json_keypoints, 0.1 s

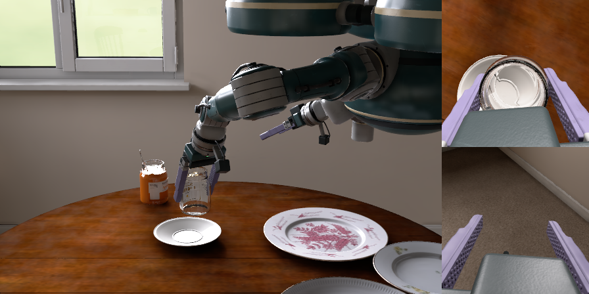R 494 -157 105, 85 8 -51, 9 -100 0, 80. L 322 327 94, 41 -11 -91, -25 -97 0, 69. Camera -558 1130 560, 67 -68 -29, -71 -70 0
{"right": {"points": [391.9, -166.5, 166.8, 489.9, -107.3, 105.3, 498.9, -206.9, 105.0]}, "left": {"points": [272.6, 339.8, 202.2, 310.9, 283.8, 93.6, 332.9, 370.3, 93.5]}}

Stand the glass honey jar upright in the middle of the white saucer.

{"right": {"points": [391.9, -166.2, 166.7, 490.0, -107.1, 105.2, 498.9, -206.7, 105.0]}, "left": {"points": [261.4, 371.9, 191.4, 300.7, 321.3, 82.5, 320.1, 398.1, 82.6]}}
